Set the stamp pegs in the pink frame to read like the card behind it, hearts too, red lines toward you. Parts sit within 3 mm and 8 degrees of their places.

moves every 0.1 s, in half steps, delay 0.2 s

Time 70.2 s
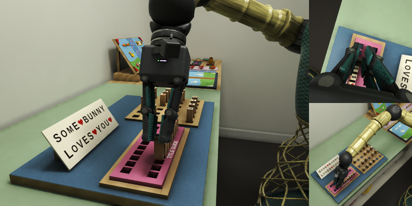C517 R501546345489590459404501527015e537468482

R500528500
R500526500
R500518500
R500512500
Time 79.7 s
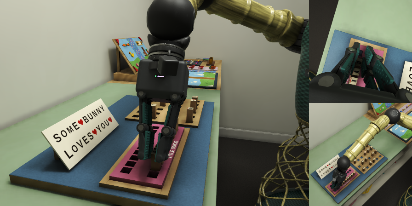C517 R499549339488590459404500527025e537470476

R503486502500498500500
R503462506500496500500e500488512
R510444527500484500500e494486538
R524438559500466500500e484490576
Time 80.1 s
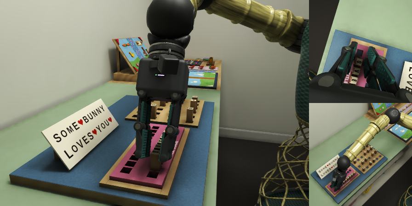C517 R500546340489590459403500526026e537469477

R534448586500452500500e478500600
R540464601501444498500e476516608
R543482603501440498500e478530605
R544494605501438498500e482536600
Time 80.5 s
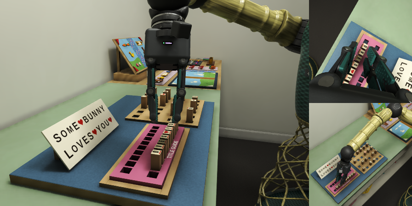C517 R506535356502590457400499494026e534469497

R544500610501438498500e486538593
R542504609501440498500e489542588
R543510607502440497500e493542581
R542514609502438497500e497538574
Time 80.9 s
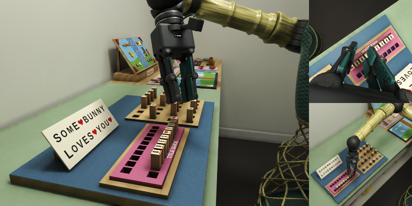C517 R515534379519590462412499452026e531476518

R542516609503438499500e501534572
R542518609503438499500e504532566
R540524603502442497500e505530560
R537526597502446497500e506526554
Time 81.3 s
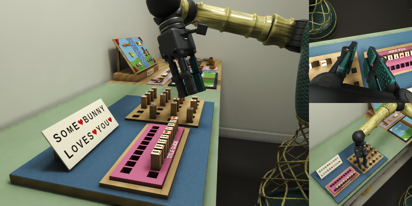C517 R524537402534591475442499418026e531483534

R529524579501456498500e506520542
R520522550503472499500e503520527
R511516525503484499500e500514512
R504508509e500506504
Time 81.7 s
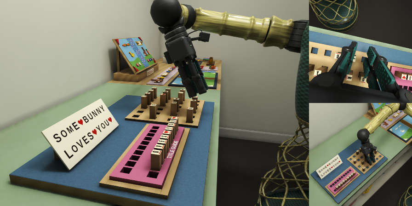C517 R530542419540590486470499405026e532488544

hold
hold
hold
hold
R501512498
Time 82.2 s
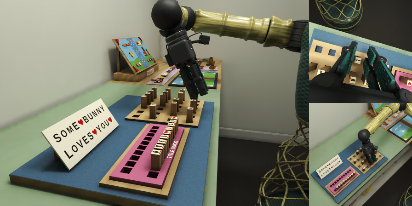C517 R531543420541590488473500404026e532489544

R501526498
R500526500
R502518501
R502508501
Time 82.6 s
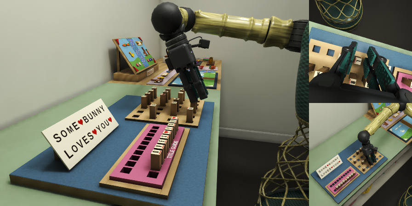C517 R531548420541590488473500404026e532491544

hold
hold
R500500500500500500482
hold
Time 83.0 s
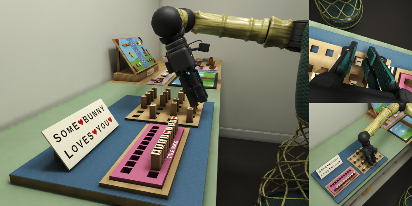C517 R531548420541590488473500404026e532491544

hold
hold
R501486498
R500464496500502500500
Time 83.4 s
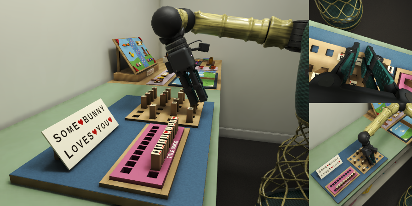C517 R531548420541590488473500404015e532491544

R493440480500510500500e501474489
R484424454500524500500e500464472
R475426426500536500500e498458455
R470442407500546500500e496462442
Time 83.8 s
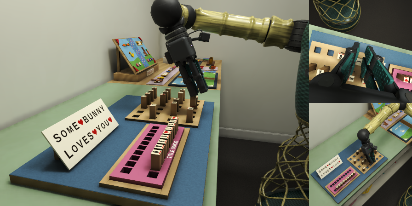C517 R529537416540590485464500407015e532485541

R465462400500552500500e496468438
R461476395499554502500e498470435
R460484392497556501500e500468431
R461490390497556501500e502468428
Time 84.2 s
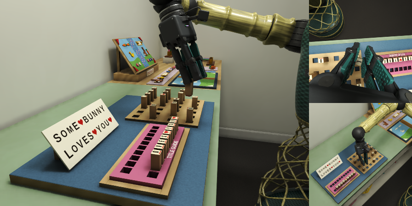C517 R522527395533590472433501425015e531477527

R460496392499556502500e504472424
R459502394499556502500e505476418
R459506394499556502500e511472416
R459510394499558502500e515470409
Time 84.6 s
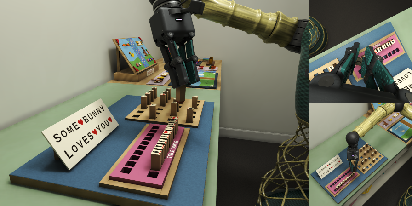C517 R513526371519590462409502458015e532471510

R459512394499558502500e519474402
R458516396499556502500e524476396
R461520402499554502500e527482396
R465522411501548503500e528492401
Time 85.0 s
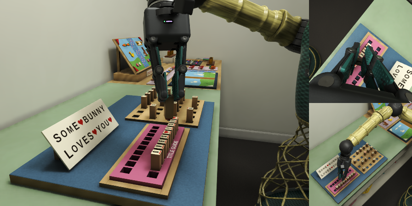C517 R504528349503590457400502499015e536466488

R473528434501536503500
R484530463499522502500
R494524487
hold
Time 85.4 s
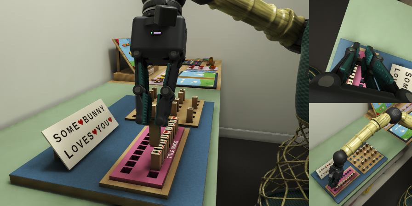C517 R498534334491591459403502526015e540466472

R500504500
hold
hold
R500500500500502500500
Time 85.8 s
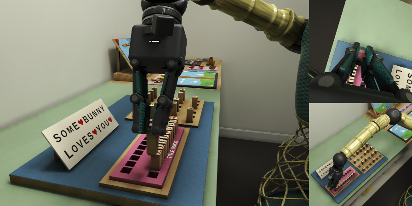C517 R498535334490590459404502526015e540466471

hold
hold
R503518499500498500500
R504536498
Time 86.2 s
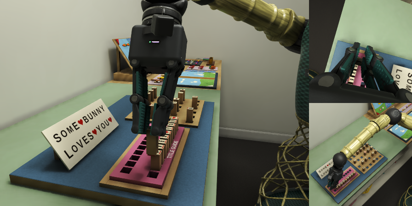C517 R497535334490590459404502527015e540466471

R502544497498500499500
R500540500
R499534502e493520501
R500526500e494518499
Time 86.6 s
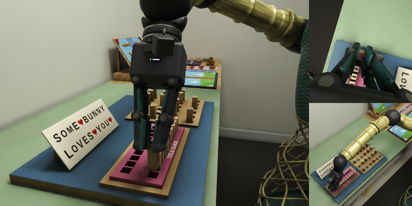C517 R498544334490590458404502527015e539470471

R500526500
R500530500
R500530500
hold
